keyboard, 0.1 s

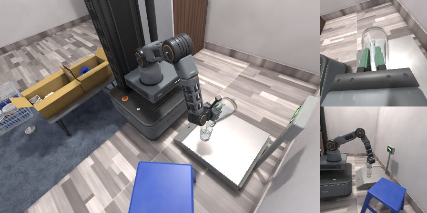R 248 698 580, 72 37 59, 63 0 -77, 13. Camera 1044, -8 74 66, 99 11 0

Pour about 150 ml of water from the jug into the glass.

> d3 f1 w2 k2 j2 x13
